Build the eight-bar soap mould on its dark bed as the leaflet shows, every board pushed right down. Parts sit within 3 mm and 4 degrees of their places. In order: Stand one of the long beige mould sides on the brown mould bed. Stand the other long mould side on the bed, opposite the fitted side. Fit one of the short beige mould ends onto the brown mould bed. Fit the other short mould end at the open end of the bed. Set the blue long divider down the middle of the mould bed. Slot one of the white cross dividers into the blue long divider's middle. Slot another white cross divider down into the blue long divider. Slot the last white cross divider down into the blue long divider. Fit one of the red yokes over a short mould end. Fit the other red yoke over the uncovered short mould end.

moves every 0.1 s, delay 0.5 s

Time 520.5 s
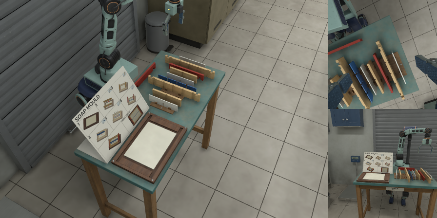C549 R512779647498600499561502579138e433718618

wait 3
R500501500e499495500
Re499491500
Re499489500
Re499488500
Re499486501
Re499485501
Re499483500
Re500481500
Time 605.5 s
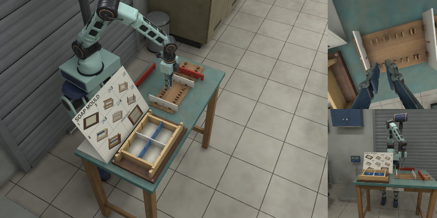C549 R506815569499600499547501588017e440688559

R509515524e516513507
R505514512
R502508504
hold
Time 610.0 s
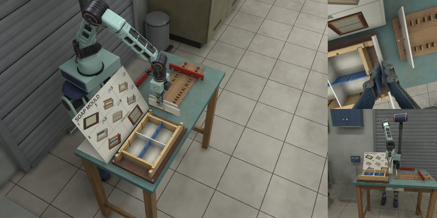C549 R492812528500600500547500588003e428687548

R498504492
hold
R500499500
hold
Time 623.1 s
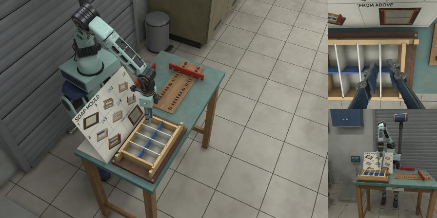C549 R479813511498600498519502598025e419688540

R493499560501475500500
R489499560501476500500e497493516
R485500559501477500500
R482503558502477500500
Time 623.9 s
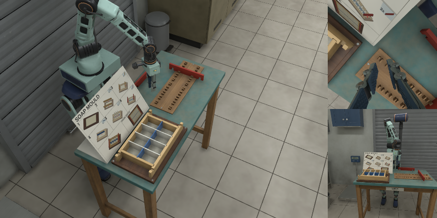C549 R480813565500600498447502585025e420680559

R483523537502491501500
R490521523501496501500
R495518511
R498510504501500500500
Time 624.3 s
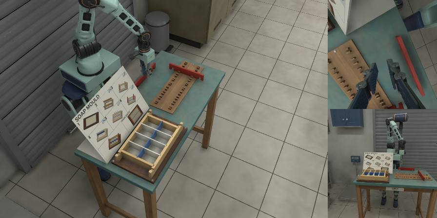C549 R472815590501600498423502563025e421678568

R500503501
hold
hold
R504507505e512506500
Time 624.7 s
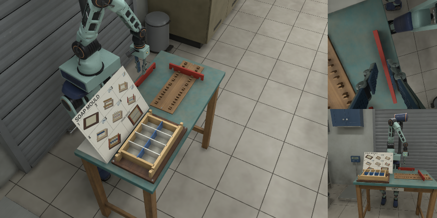C549 R465824606500600499414500551025e432681572

R508513510499500500500e523511505
R510514513
R508513513
R505511509
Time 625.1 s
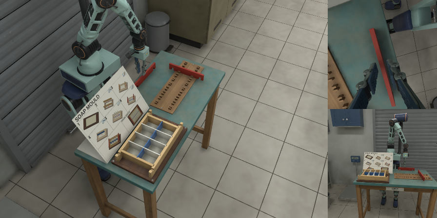C549 R464827607500600500414500551025e435682573

R502509504
R500505501
R500502500
hold
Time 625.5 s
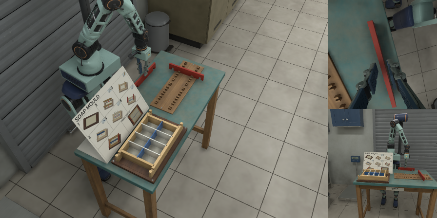C549 R467831611499600499414500551025e443686575

hold
R500500500500500500475
hold
hold
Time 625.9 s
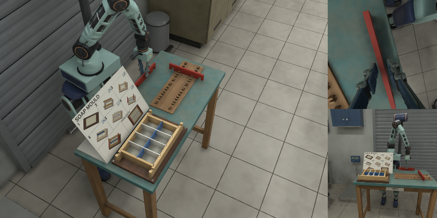C549 R469835613500600499414500551025e448689578

hold
hold
hold
hold
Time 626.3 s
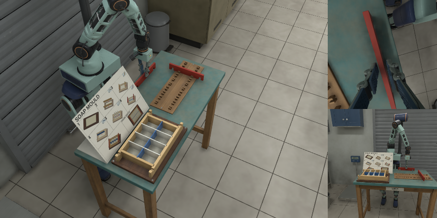C549 R469835613500600499414500551017e448689578

hold
R501489500
R502476499500501500500
R508466492500503500500
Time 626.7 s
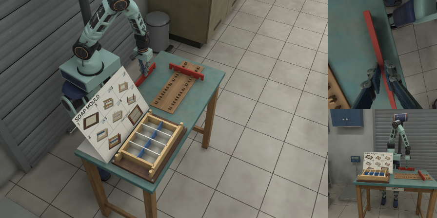C549 R469835613500600499414500551011e448689578

R517461484501506500500
R527464474501512501500
R535471466500518501500
R539479461500523501500
R538486457500525500500
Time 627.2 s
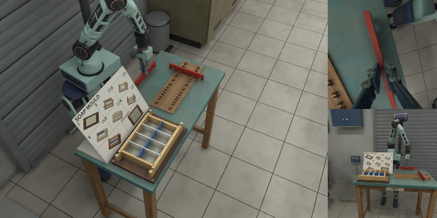C549 R469830613500600499414501551011e444686576

R535493455500526500500
R532497452499528500500
R528500450499529500500e507508483
R522501448500529499500
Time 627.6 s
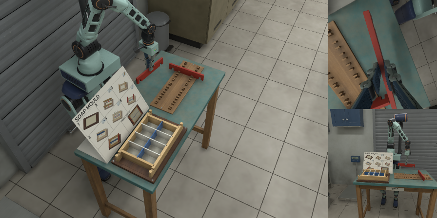C549 R480815602499600500424500565011e432681568

R516501446500529499500
R511500444499529500500
R506500443499528500500
R501501443500526500500
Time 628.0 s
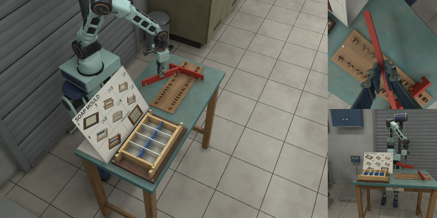C549 R495811583498600501457499590011e434684562

R496502442500524500500
R493502443500521500500
R492502448499517500500
R492503457499512500500
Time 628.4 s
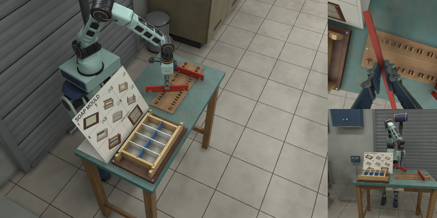C549 R502811559499600501500499600011e435687554

R495505470499506500500
R496506482e498506489
R499503492
R500500498
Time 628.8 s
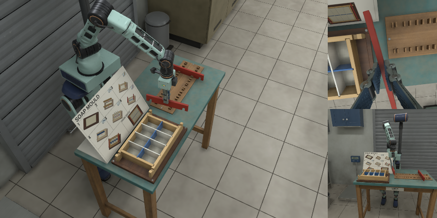C549 R501811533500600502537498593011e433690547

hold
hold
R499504501500501499500
R498509501499501499500
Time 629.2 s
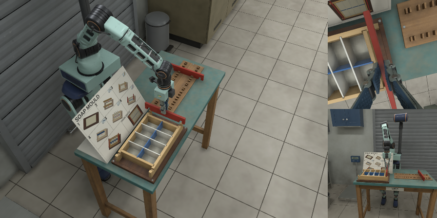C549 R498814520500600502547498588011e432692541

R498511501
R500510500
R500509500
R500508500
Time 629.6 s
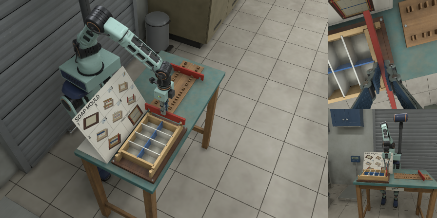C549 R498814519500600501547499588011e432693541

R500506500
R500505500
R500505500
R500506500
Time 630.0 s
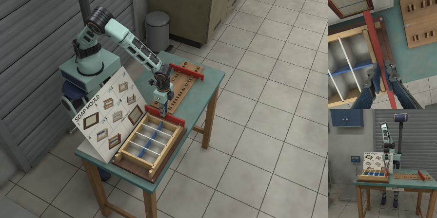C549 R498818519501600501547499588011e433694540

R500508501
R500509501
R500508500
R500506500
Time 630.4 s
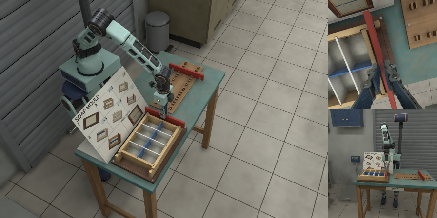C549 R498821519501600501548499588011e434695539

hold
hold
R500502500
R500501500500500500513
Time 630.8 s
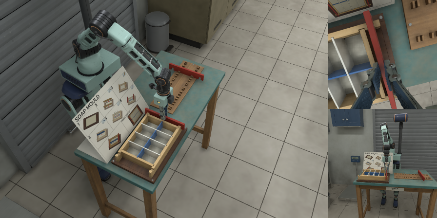C549 R498824519501600501547499588011e436696538

hold
hold
hold
hold
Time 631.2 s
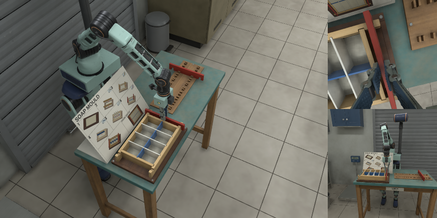C549 R498825519501600500547499588011e436697538

hold
R499490499
R500479503
R505479521
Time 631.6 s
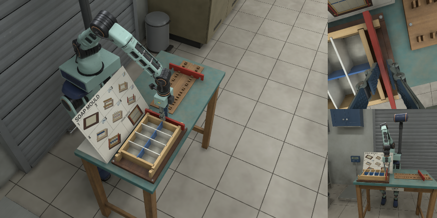C549 R498825519500600500547500588023e436697538

R511488540
R515494553
R516496559
R517498563
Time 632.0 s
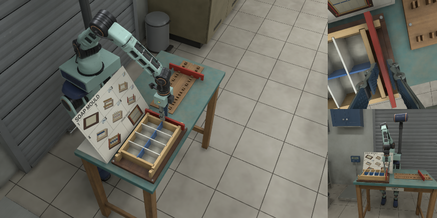C549 R498822519501600500548499588024e436696539

R517499562e515500520
R516500561501500501500
R515501561
R517500563
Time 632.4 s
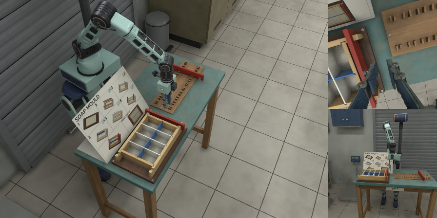C549 R503817538501600500547499588024e436691547

R516500562500500500500
R515501562
R516502562
R517503561
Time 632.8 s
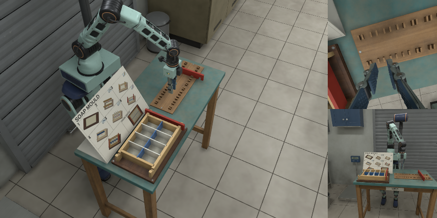C549 R510817565500600500548500588024e443691557

R516505559e522516524
R514508553
R511510544501500500500
R507511529
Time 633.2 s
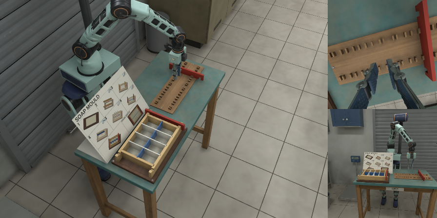C549 R518817592500600500548500588024e452693569

R504511517
R502507507
R501502501
R500499499500500500500
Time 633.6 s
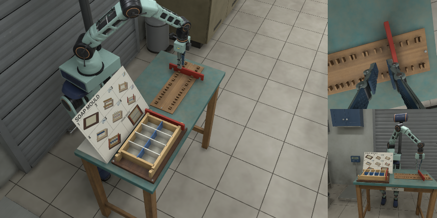C549 R525820617500600500547500588024e462700581

hold
R500500500
R501501499
R506507497
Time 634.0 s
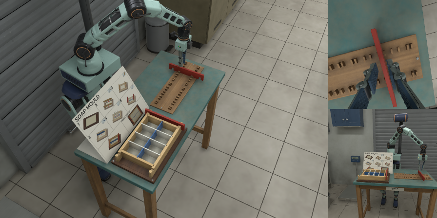C549 R527823624500600500547500588024e466704586

R512513494
R515515493
R515513493
R509511495
R504509498
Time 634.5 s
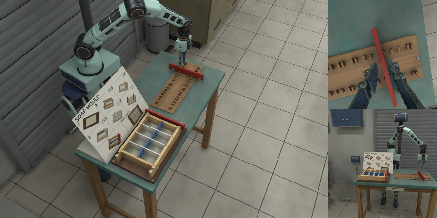C549 R527823624500600500547500588024e466704586

R501505499
R500503500
hold
hold
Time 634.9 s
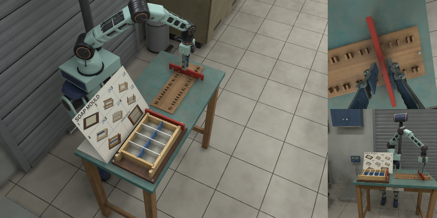C549 R533829621499600500547500588024e471710586

R500500500500500500476
hold
hold
hold
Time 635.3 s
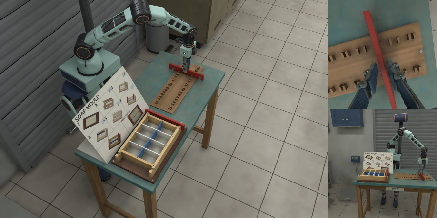C549 R534832620500600500547500588024e472712586

hold
hold
hold
hold
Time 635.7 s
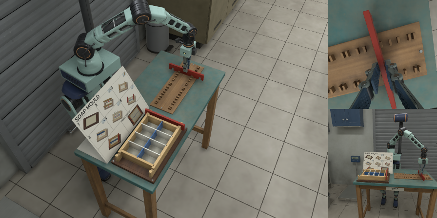C549 R534832620500600500547500588011e472712586

R500489499
R499476498
R496463490
R492459480
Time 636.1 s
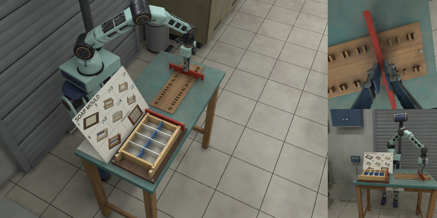C549 R534832620500600500547500588011e472712586

R486461466
R481468454e471473473
R479478447e471477472
R478487444e472481475
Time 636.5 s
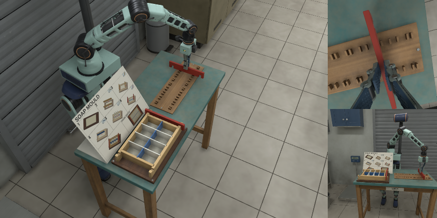C549 R534825619500600500547500588011e470709585

R476494443e473484477
R476498442499499500500e475487479
R477500442
R477500443
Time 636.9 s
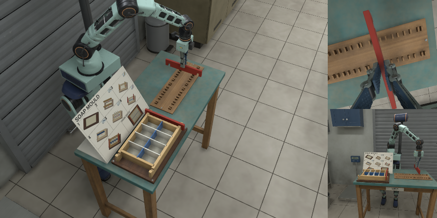C549 R527809603500600500547500588011e458697577

R476500443
R476500442
R476500443
R477500443
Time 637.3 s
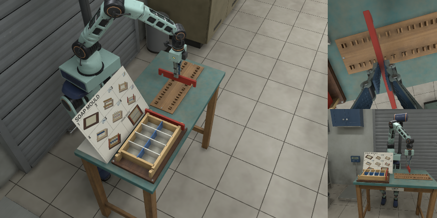C549 R516807578500600500547500588011e446689566

R476500442500500500500
R476500441
R476500442
R476500443
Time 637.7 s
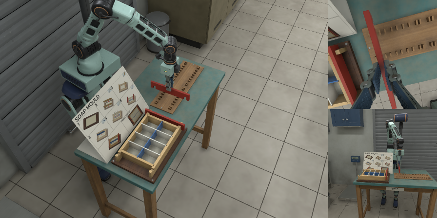C549 R505807552500600500547500588011e436686558

R476500443e486507478
R476500442
R476500442500501500500
R476500442
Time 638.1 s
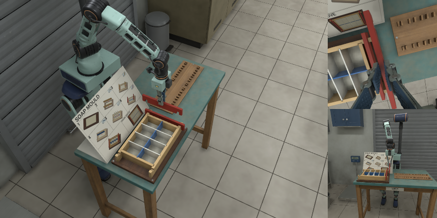C549 R494807527500600501547499588011e429686551

R476501443
R476501443
R476503442
R476505444
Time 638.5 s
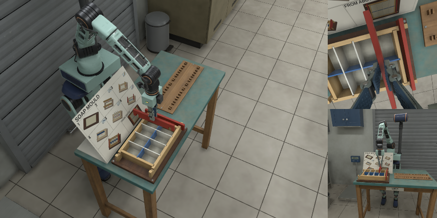C549 R483807502500600501547499588011e423689541

R479507451
R482508458
R488510472
R494510485e496511490
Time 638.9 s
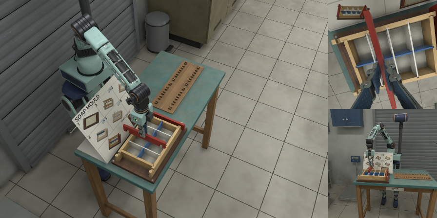C549 R472808477500600502547499588011e418695530

R498506494
hold
hold
hold
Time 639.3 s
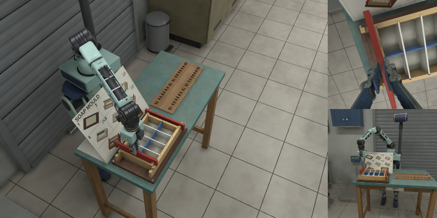C549 R463811456499600502547499588011e416705520

R499503502
R498506503
R498507501500500501500
R499508500
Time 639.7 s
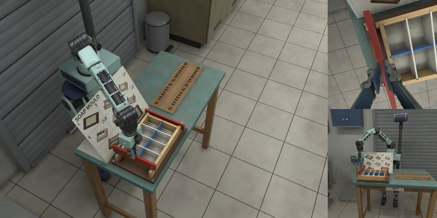C549 R462813454499600501547499588011e415708517

R501508500
R500507500
R500506500
R500506500
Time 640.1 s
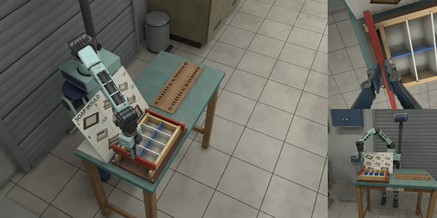C549 R461815454499600501547499588011e415708517

R500506500
R499506501
R499510501
R499514501
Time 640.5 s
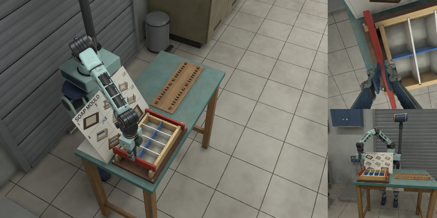C549 R461818454498600501547500588011e416709516

R499516501
R499509500
R499503500
hold
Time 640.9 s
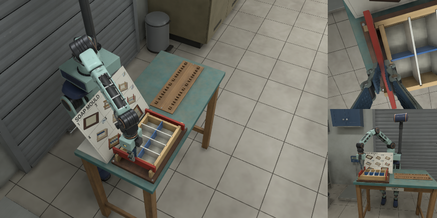C549 R461819454498600501547500588011e416710515

hold
R498502501
hold
R498500501
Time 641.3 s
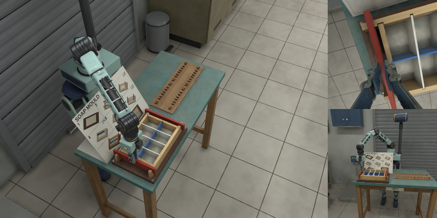C549 R461824454499600501547500588011e417712514

R498494501
R498479501
R498465500
R499474501500500501500
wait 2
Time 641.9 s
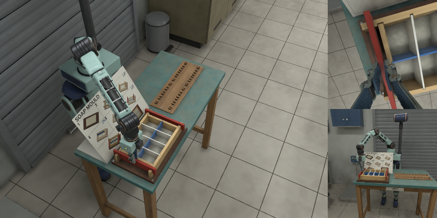C549 R461824454498600501547500588011e417712514

hold
hold
hold
R500501499501500501500
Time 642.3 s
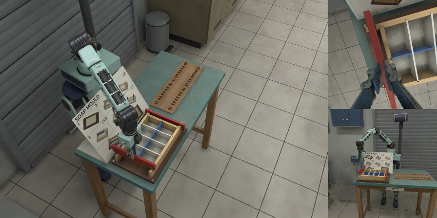C549 R461813455498600501547500588011e416707518

R500504499
R500507499
R500508500
R500508500
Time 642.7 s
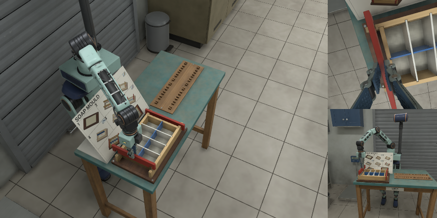C549 R461814455498600501547500588011e416707517

R500507500
R500506500
R500506500
R500506500
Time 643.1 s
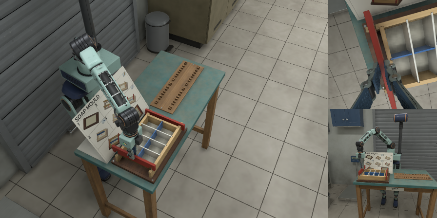C549 R461815454497600502547500588011e417709516

R501506500
R500510500
R500514500
R500517500
